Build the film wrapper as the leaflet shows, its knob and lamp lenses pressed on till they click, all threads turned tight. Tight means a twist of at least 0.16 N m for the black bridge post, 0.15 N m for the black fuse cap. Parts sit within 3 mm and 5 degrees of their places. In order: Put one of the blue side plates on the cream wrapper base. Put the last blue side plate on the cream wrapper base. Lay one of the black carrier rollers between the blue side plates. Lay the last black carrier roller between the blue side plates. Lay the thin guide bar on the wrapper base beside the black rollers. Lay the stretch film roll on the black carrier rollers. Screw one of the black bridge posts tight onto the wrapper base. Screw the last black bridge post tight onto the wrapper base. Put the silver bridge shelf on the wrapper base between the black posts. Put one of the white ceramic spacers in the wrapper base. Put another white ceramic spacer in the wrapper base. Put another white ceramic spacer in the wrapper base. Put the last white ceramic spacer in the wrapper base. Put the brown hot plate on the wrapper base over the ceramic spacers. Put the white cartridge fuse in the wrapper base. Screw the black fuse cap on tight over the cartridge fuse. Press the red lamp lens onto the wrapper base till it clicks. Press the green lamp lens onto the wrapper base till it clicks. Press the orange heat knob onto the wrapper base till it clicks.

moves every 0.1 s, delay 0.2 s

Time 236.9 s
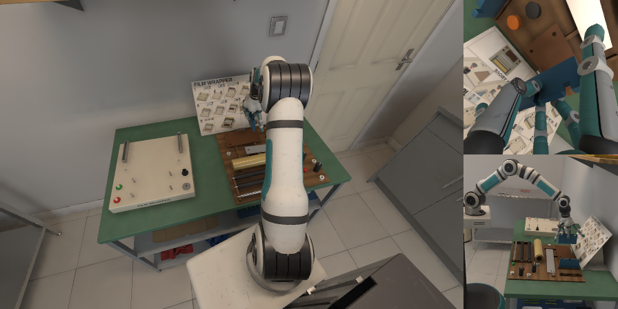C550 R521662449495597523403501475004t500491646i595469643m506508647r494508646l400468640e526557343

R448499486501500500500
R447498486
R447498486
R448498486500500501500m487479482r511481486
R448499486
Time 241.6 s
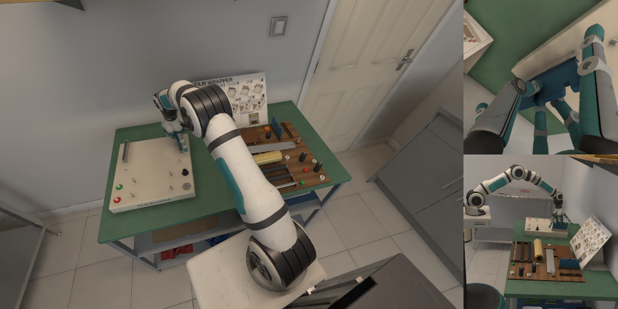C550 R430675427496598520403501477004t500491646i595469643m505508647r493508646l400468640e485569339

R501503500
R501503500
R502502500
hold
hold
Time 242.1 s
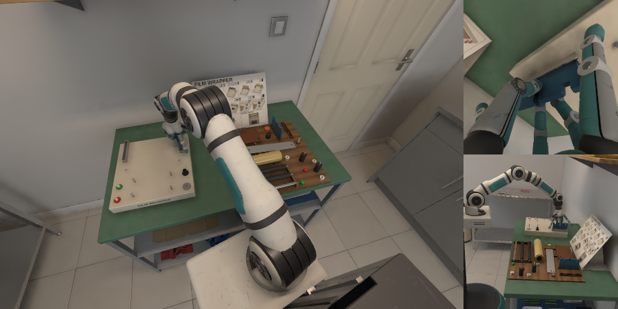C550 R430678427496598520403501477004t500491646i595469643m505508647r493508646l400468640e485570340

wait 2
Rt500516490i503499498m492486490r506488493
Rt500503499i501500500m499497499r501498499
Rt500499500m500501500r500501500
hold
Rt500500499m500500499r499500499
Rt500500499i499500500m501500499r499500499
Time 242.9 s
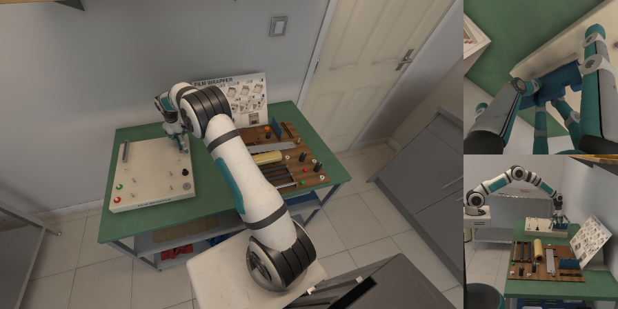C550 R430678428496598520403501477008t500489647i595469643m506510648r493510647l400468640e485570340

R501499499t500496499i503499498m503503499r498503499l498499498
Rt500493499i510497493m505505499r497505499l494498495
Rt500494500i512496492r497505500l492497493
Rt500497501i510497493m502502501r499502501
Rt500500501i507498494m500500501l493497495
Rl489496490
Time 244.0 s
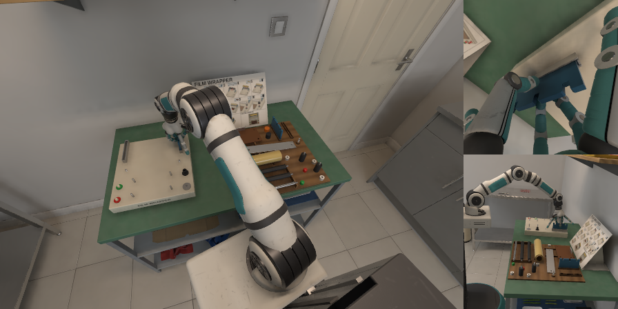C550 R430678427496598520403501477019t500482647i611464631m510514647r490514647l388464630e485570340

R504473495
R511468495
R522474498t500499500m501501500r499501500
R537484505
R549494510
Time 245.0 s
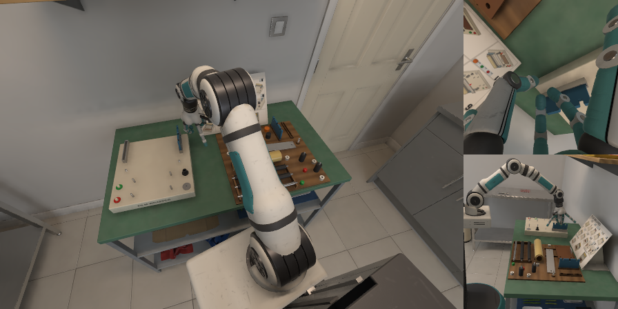C550 R456666431496598520403501476021t500481647i612463629m511515647r489515647l387463629e499557337

R554499512500500500500
R554499512
R554499512500499500500
R554499512
R554499512
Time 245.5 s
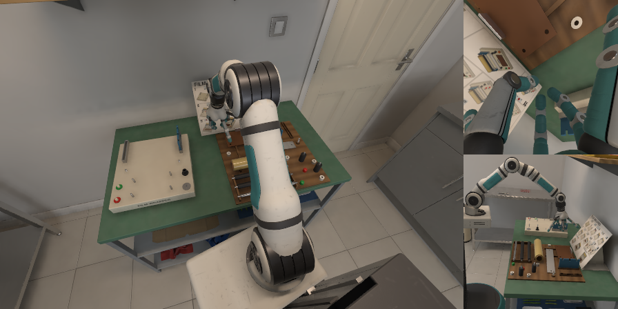C550 R484666438495598520403500476021t500481647i612463629m511515647r489515647l387463629e511555339

R554500512
R554501512
R554503512
R554504512500500500500
R553506511
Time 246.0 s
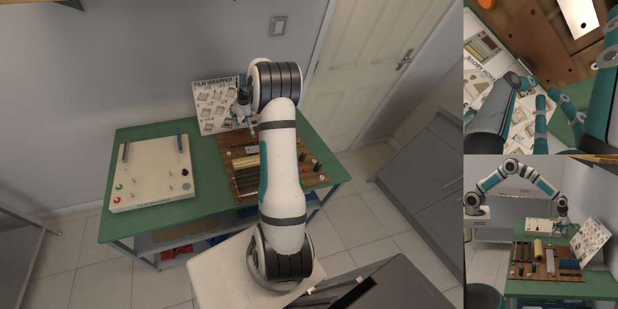C550 R513666445495598520403500475021t500481647i612463629m511515647r489515647l387463629e523557342

R553507512
R552510512
R552511511500499500500
R551512511
R548512510
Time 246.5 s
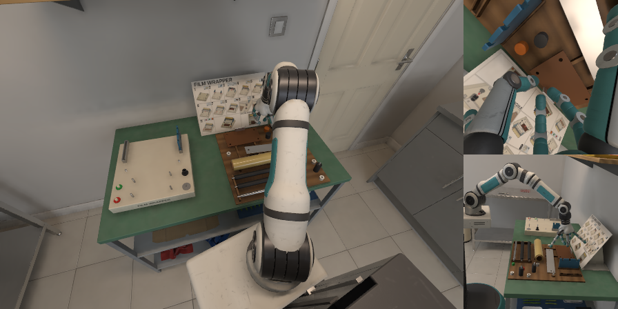C550 R541670452495598520403500475021t500481647i612463629m511515647r489515647l387463629e535564348

R538511508
R528508505
R515504502
R504500500
hold
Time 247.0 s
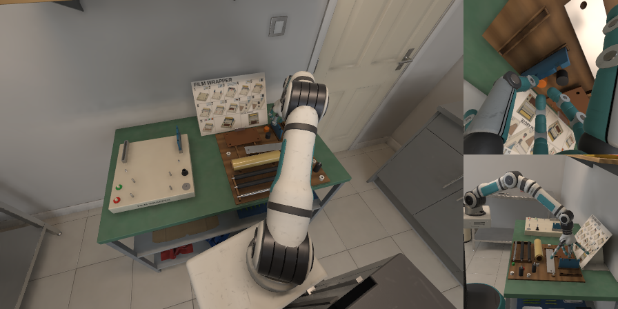C551 R563677457494598519403499474021t500481647i612463629m511515647r489515647l387463629e545574354

R499498499
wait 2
R499499498
R498499498
hold
R499498499
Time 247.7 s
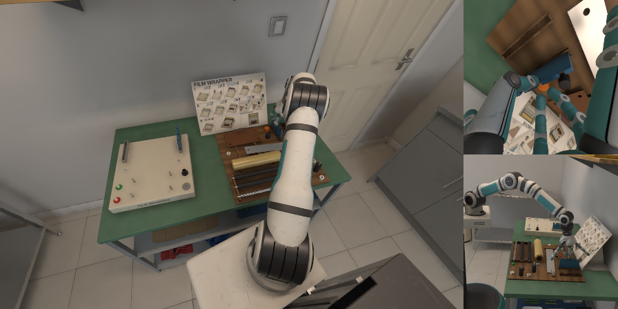C550 R565677457495598519403500474021t500481647i612463629m511515647r489515647l387463629e545575354

hold
hold
R499506500
R499513502501500500500
R498518503
R499517503
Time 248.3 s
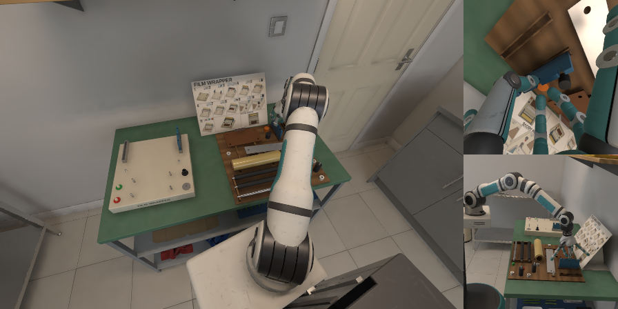C550 R564679457495598520403500474021t500481647i612463629m511515647r489515647l387463629e545575354

R499516502
R499514501
R499507500
hold
hold
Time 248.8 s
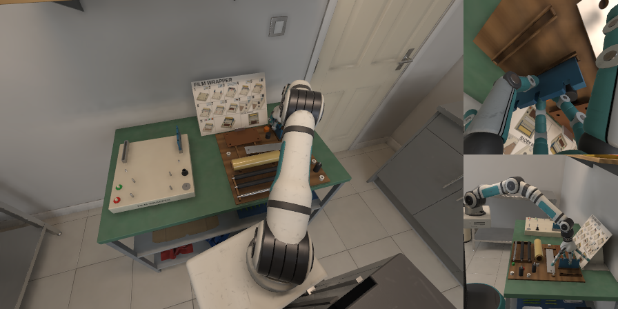C551 R564688459494598520403500474021t500481647i612463629m511515647r489515647l387463629e546581357

R499499499t500504500m497497500r502497500
Rt500506500m496496500r503496500
Rt500506500m496495500r503496500
Rt500506499m496495499r503495499
Rt500506499m497495499r503495499
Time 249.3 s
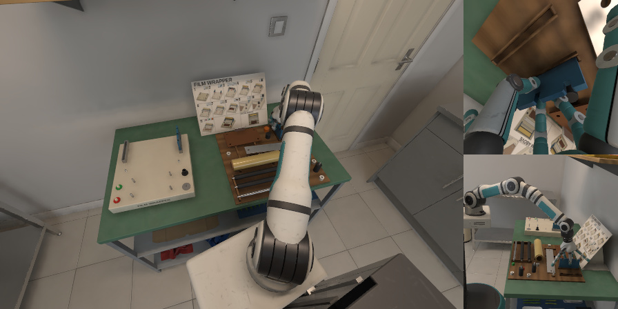C551 R563688459495598520403500474014t500486647i612463629m509512647r491513647l387463629e546582357

Rt500502500r503496500
Rt500505497m497496497r503497498
Rt500515490i496502504m492489491r508490492l503501503
Rt500524482i494502505m487482485r512483485l506502505
R500498499t500525481i494502505m486481484r513482484l506502505
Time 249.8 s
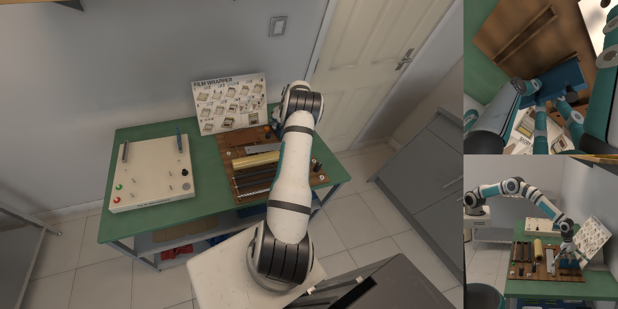C550 R563688459495598520403500474007t500489647i612463630m507509647r493509647l387463629e546582357

Ri494502505l506502505
Ri494502505l506502505
Ri494502504m487481484l506502505
Ri494502504l506502504
Ri494502504l505502503
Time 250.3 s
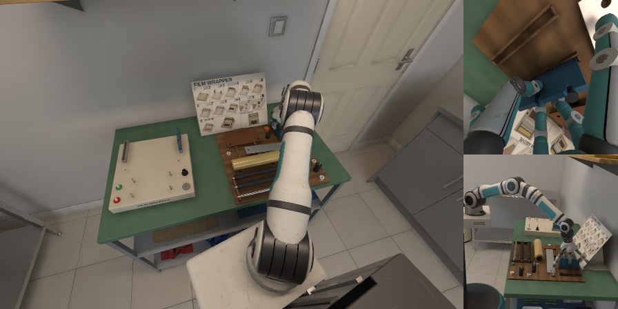C551 R563688459495598520403500474004t500491646i603466637m506509646r494509646l396466637e546582357

Ri493502504l503501502
Ri493502504l505502503
R500497498
Ri495502502
Rl503501501
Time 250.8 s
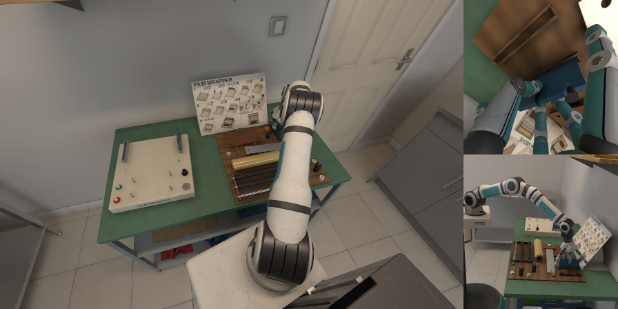C551 R563688459495598520403500474004t500491646i593469643m506509646r494509646l404469642e546582357

hold
R499498499t500523483r512482485l503501501
R499496499l503501502
R499485499
R499471498
R494460497
R489457496
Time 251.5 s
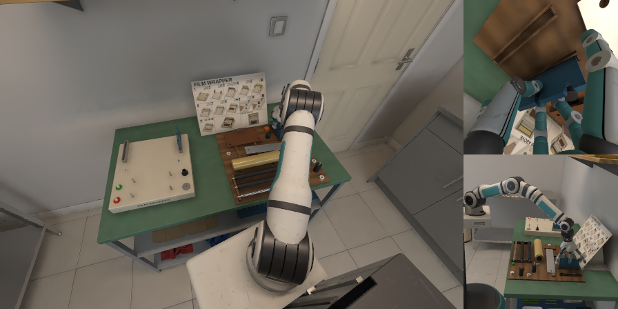C551 R563686459495598520403500474004t500491646i589471645m506509646r494509646l410471645e545581357

R482454495
R476452494l499500499
R468454491501500500500
R462461489
R454473488l501500500
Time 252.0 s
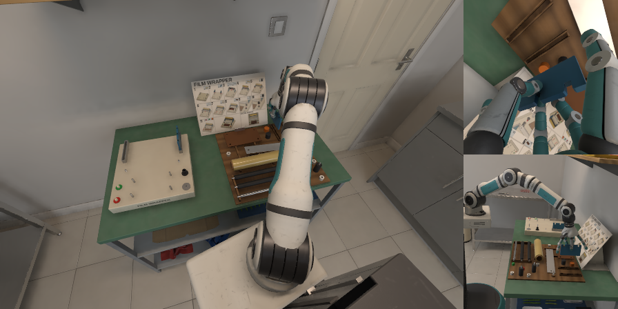C551 R556664458495598521403500474004t500491646i589471645m506509646r494509646l410471645e541568350

R449485488
R446493487500500501500
R446497486
R447498486
R447498487501501500500
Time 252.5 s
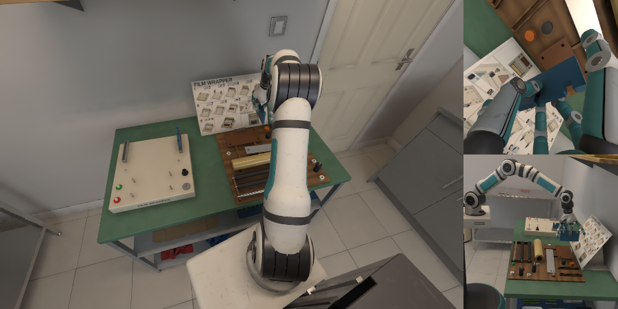C550 R532652452495597522403500475004t500491646i589471645m506509646r494509646l411471645e530557342

R446498487
R446499486
R447499486
R447498487
R447498487
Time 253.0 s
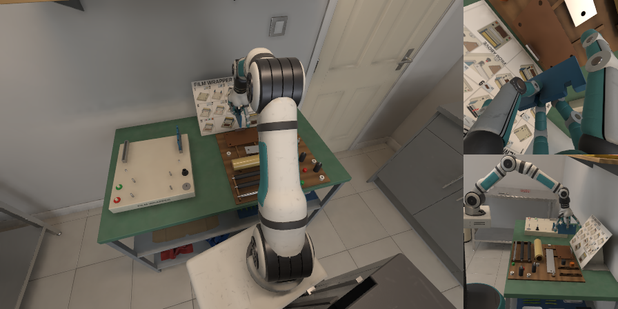C550 R503652445495597523403501476004t500491646i589471645m506509646r494509646l411471645e519552338

R447499486501500501500
R447499486
R447498486m488480485
R447498487
R447499487
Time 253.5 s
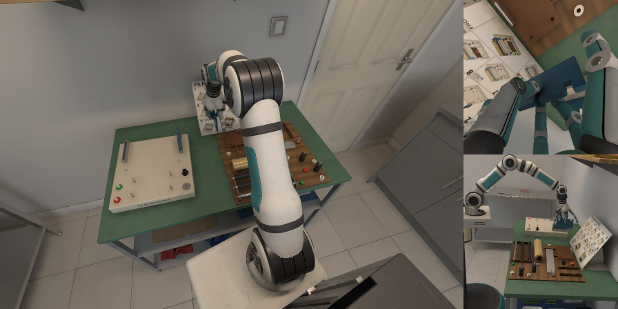C550 R475652439494597524403500476004t500491646i589471645m506509646r494509646l411471645e509552334

R447499487501501501500
R447498487
R447498487
R448498487
R448499487
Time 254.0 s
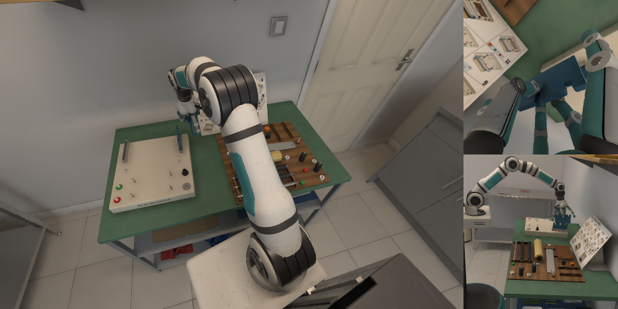C550 R446652432494597525403500477004t500491646i589471645m506508646r494509646l411471645e497555333

R448500487
R448505487501500501500
R450510488
R454518488
R459523490501500500500
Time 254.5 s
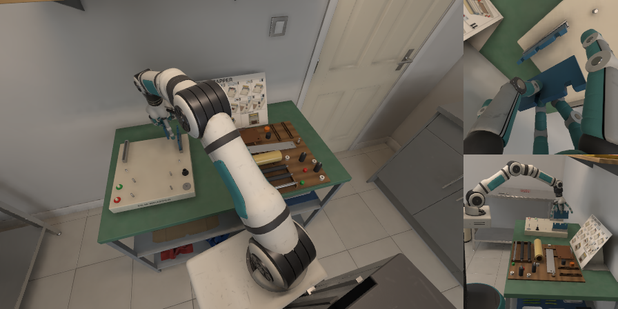C550 R417653425494597525403500477004t500491646i589471645m506508646r494509646l411471645e483564334

R468524492
R478519494501500501500
R490510497
hold
hold
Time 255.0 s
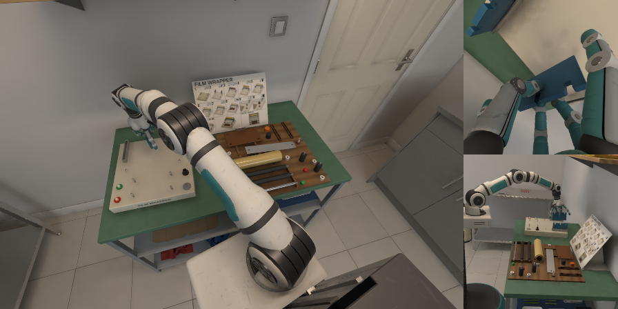C550 R397664421494596526403500477004t500491646i589471645m506508646r494509646l411471645e472579335

hold
R502498499
hold
B501504500
B503515500
B506531500
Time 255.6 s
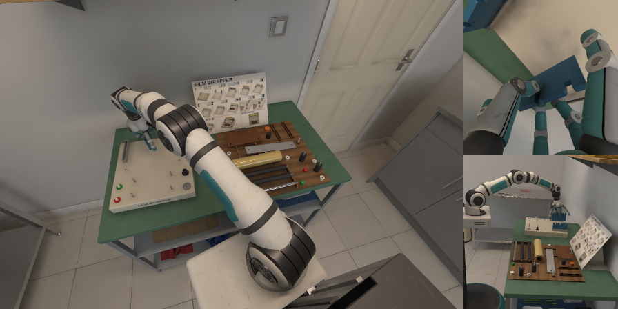C550 R396665421494596526403500477004t500491646i589471645m506508646r494509646l411471645e471579335

B509544500
B510552500
B510554500
B510549500
B508538500
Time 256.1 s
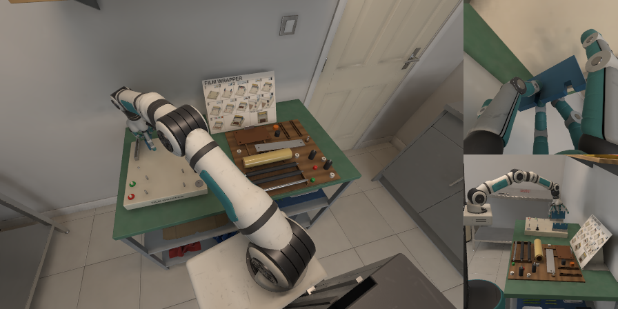C550 R396665420494596526403500477004t500491646i589471645m506508646r494509646l411471645e471580335

B505523500
Rm488480484r511481485
hold
hold
hold
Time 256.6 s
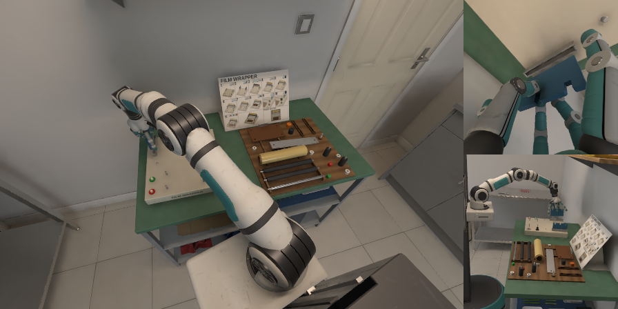C550 R398665421494596526403500477004t500491646i589471645m506508646r494509646l411471645e473579335

hold
hold
hold
hold
R503506500
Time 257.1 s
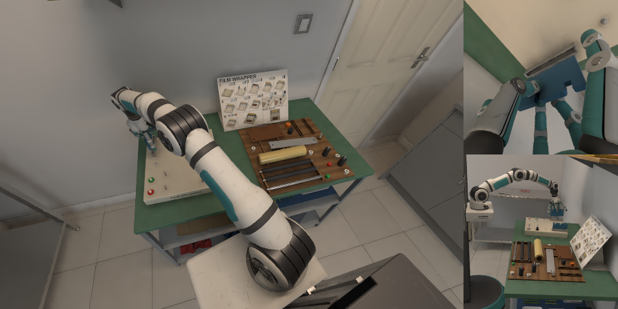C550 R396665420494596526403500477004t500491646i589471645m506508646r494509646l411471645e471579335

R503512500
R503510500
hold
hold
hold
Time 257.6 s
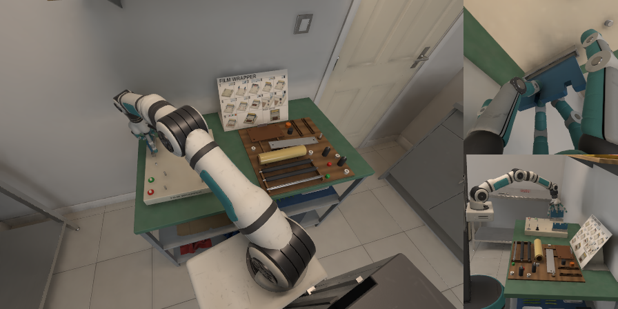C550 R397669421494596526403500477004t500491646i589471645m506508646r494508646l411471645e471581335

hold
hold
R503499500
hold
hold
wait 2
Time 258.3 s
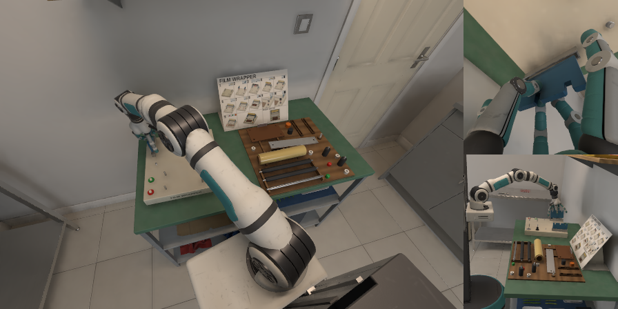C550 R397669421494596526403500477004t500491646i589471645m506508646r494508646l411471645e471580335

R501499499
R501501499
R501501499499501501500t501523483m488479483
R500501499
R501502499
R501503499
R501502499
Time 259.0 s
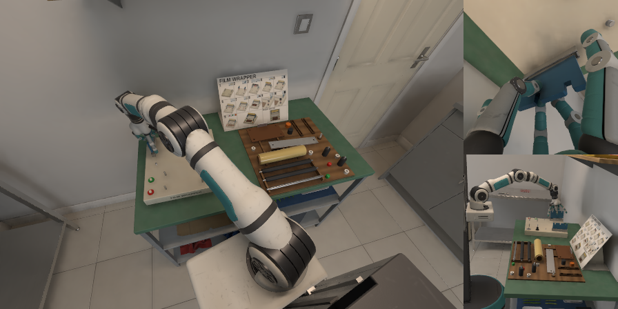C550 R397671421493597525402499478004t500491646i589471645m506508646r494508646l411471645e471581336

R501502499
R502501498
R502500497
R502499498498500500500t501523484
R501500500497500499500t501523484
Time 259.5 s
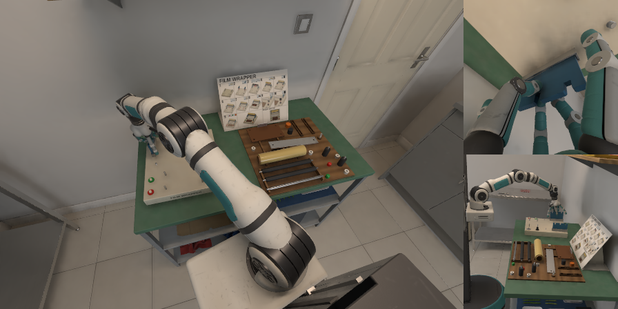C550 R397673420493597525402499478004t500491646i589471645m506508646r494508646l411471645e470582336

R501502501496500499500t501523484
R501502501496499499500t501523483
R502502501
R502503500
R501503499
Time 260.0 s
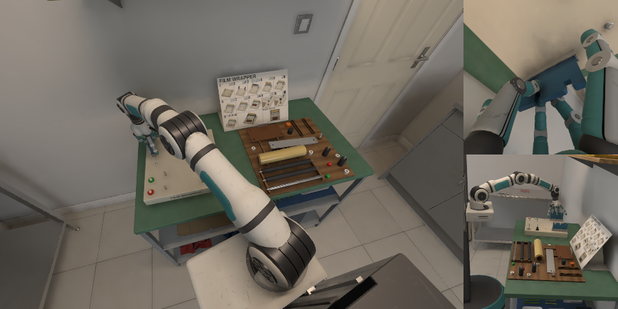C550 R397674421495598520403499477004t500490646i589471645m506508646r494508646l411471645e470586338

R501503499
R501503499
R502503499t501523483
R502503499t501523483
R502503499t501523483
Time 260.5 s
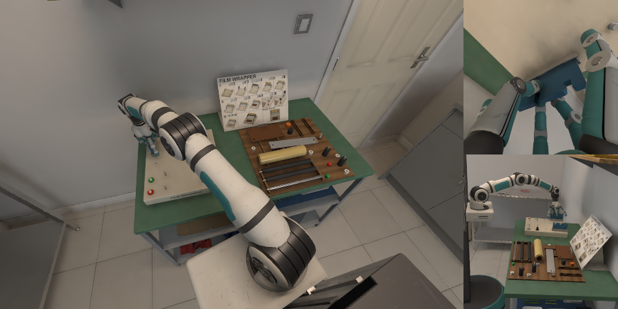C550 R396677421495598520403499477004t500490646i589471645m506508646r494508646l411471645e469588338

Rt501523483
Rt501523483m489480484
Rt501523483
Rt501523483
R501500499t501518488m492484489r509485489
R501499499t500506497m497494497r503495497
Rt500499500m500501500r500501500
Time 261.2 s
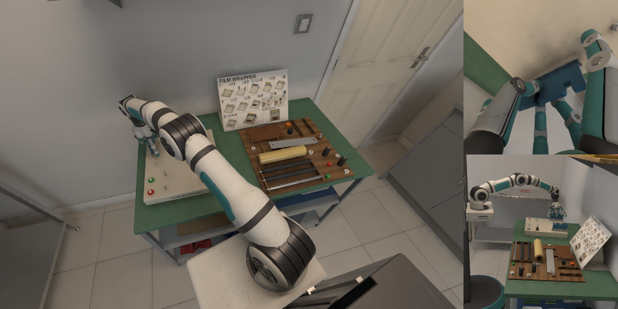C550 R397678421495598520403499477004t500490646i589471645m506508646r493508646l411471645e469589339

hold
Rt500500499m500501499r500500499
R502499499t500500499m501500499r500500499
Rt500497500i502499499m502502500r498502500l498499499
Rt500495500i509497496m503504500r498504500l491497495
Rt500495500i513496493m503504500r498504500l484495491
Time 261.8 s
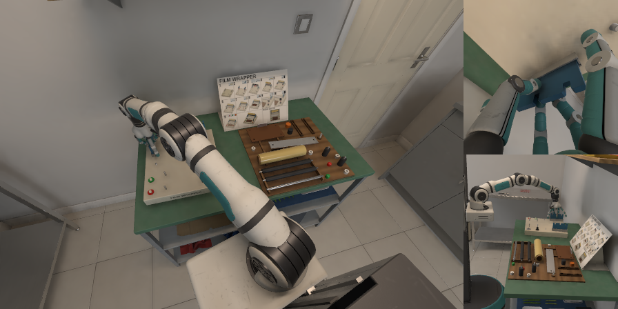C550 R396678421495598520403499477009t500488646i589471645m507510646r492510646l411471645e469589339

Rt500497500i513496492l484495490
Ri512496491m501501501r499501501l486496490
Ri511496491l491497493
Ri508497493l494498495
Ri505498496
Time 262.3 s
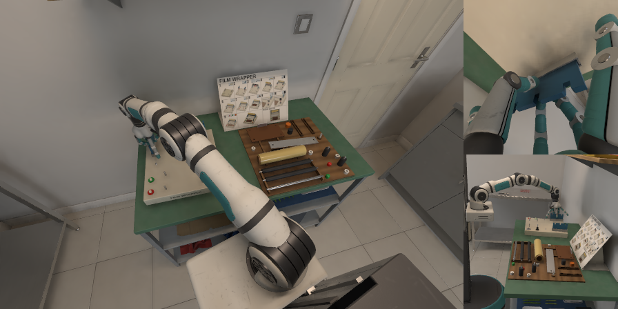C550 R397678421495598520403499477019t500482646i606466635m510514647r490514646l392465633e469589339

hold
R501497499i501500499
R502486497l500500499
R504474494500501500500
R511470492500502500500i503499497l499499499
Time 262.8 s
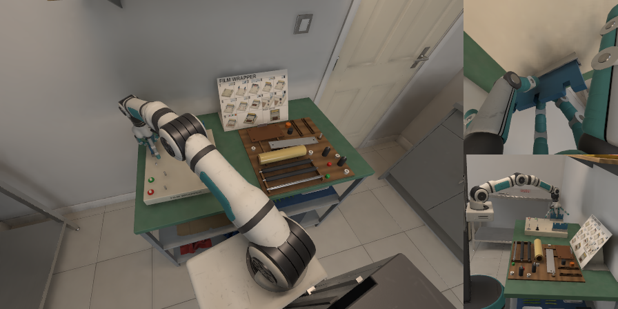C550 R397677421495598520403499477019t500482646i612464630m510514647r489514647l388464630e469589339

R519473490499504501500t500498500i504499496m501501500r499501500l498499498
R534483490498508502500t500495500m503504500r497504500
R547493489498511502500t500493500m505506500r496506500
R554498489498513502500t500494500l499500499
R553498488498513502500
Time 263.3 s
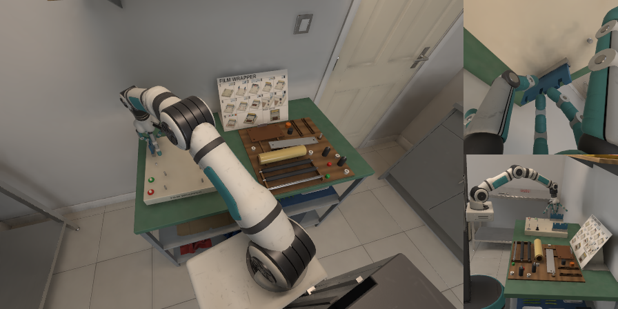C550 R407666417495598519401497486024t500479646i610464632m511516647r488516647l388464630e475573335

R553499489497513501500r499502500
R553499489497513501500
R553499489498513501500
R554499488498513501500
R554499488498512501500
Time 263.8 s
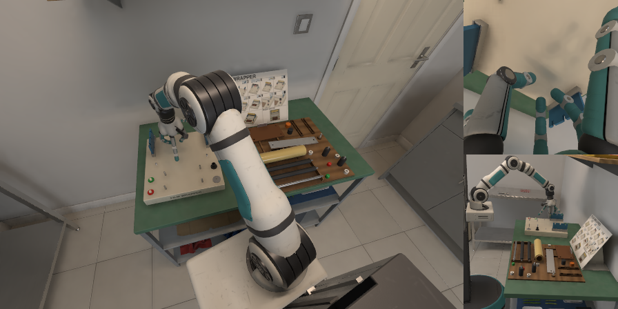C550 R435666411495599516401493510034t500474646i610464632m515520647r485520647l387464629e490556329

R553499489498512501500
R553499489497513501500
R553499489497513501500
R553499488498513501500
R553499488498513501500
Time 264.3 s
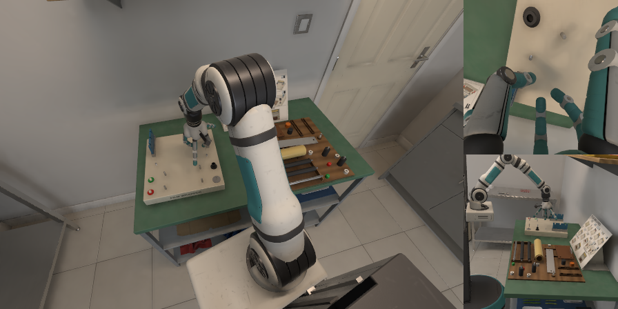C550 R463666405496599514406492533035t500474646i610464632m515520647r485521647l387464629e503545324

R553499488498513501500
R553499489498513501500
R553499489498513501500
R553499489498513500500
R553500488498513500500
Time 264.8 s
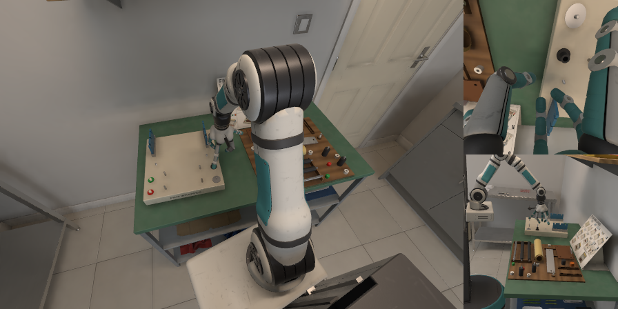C550 R490666399496599511417490555035t500474646i610464632m515520647r485521647l387464629e515539317

R553501488498513500500
R553502489498513500500
R552504489498513500500
R552507488498513500500
R552509488498513500500
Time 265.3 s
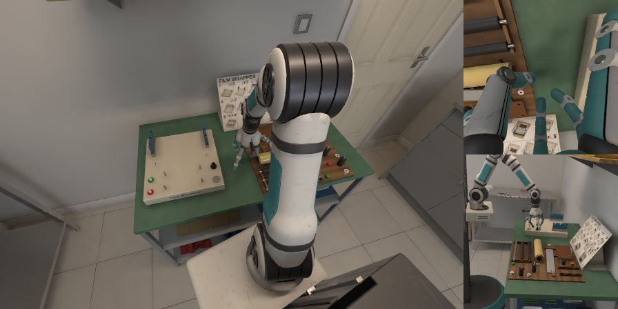C550 R518667393497600509433492574035t500474646i610464632m515520647r485521647l387464629e524536313

R551512488498513500500
R550514489498513500500
R549517489499514500500
R548519490499514499500
R546520490498513499500
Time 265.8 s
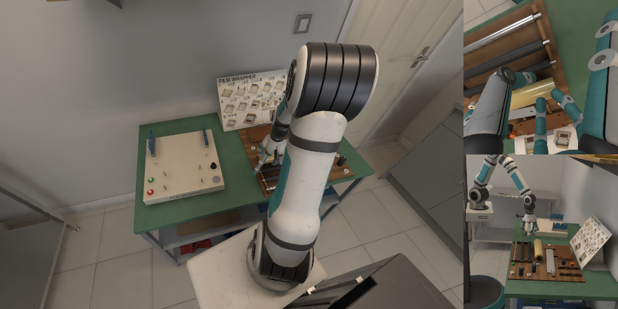C550 R545673387497600506453494588035t500474646i610464632m515520647r485521647l387464629e533537314

R543521490498512500500
R535518492499509500500
R525513494499507499500
R513506496
hold
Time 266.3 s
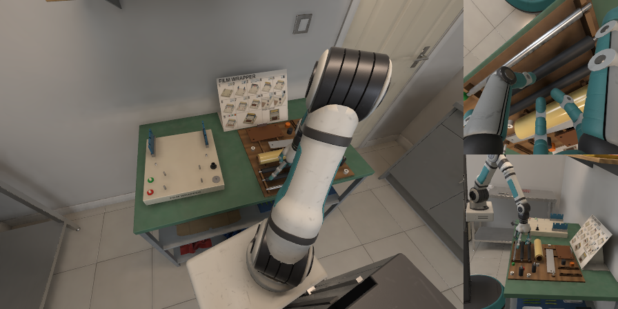C550 R567684382498600504472496596035t500474646i610464632m515520647r485521647l387464629e543542321

hold
hold
R500499500
R500501500
R500511501
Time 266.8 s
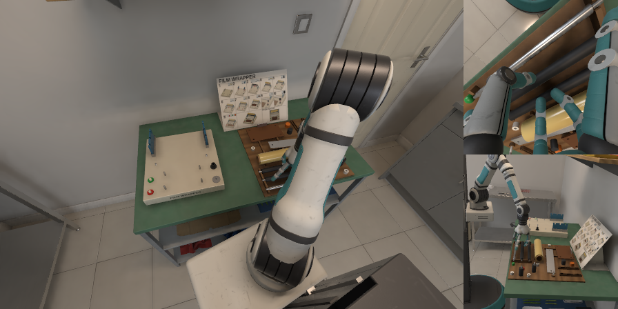C550 R569685382499600503474497597035t500474646i610464632m515520647r485521647l387464629e545543322

R500521503
R500525502
R500522501501500500500
R500513499
R500504499
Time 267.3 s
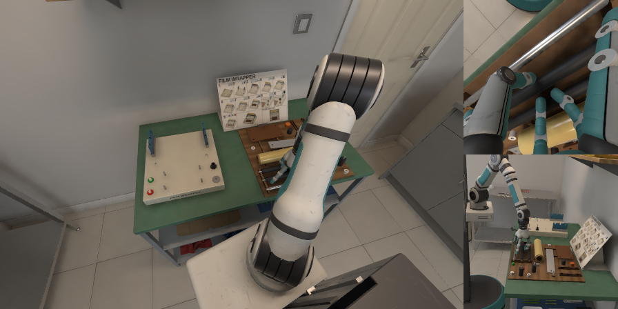C550 R569693383499600503474497597035t500474646i610464632m515520647r485521647l387464629e547546327

hold
Rt500501500i503499497m498498500r501498500
Rt500505500m496495500r503496500
Rr503496500
Rt500505500m496495499r503495499
Rt500505500m499499499r503495500
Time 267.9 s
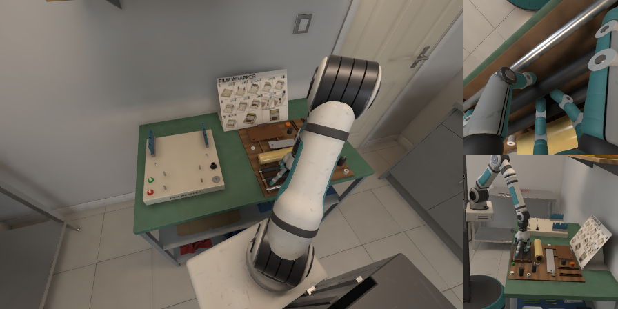C550 R569696383499600504474496597031t500476646i610464632m514519647r486519647l387464629e548548329

Rt500501500m499498499r501499500
Rt500507496i501499499m495493496r504495496l502501502
Rt500514491i498500501m491487492r508489492l506502505
Rt500519488i495501504m489484490r510486490
Rt500518489i494502505r508487491l506502505
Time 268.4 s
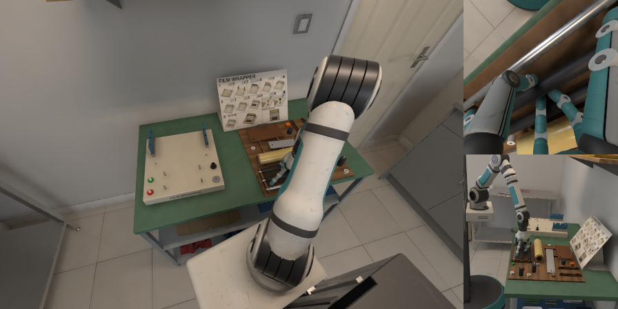C550 R569696383499600504474496597024t500480647i610464632m511516647r489516647l388464630e548548329

Ri494502505m491485491r508487492l506502505
Ri494502505m492485491l506502505
Ri494502504l506502504
Rl507502504
Rr507487492l507502504
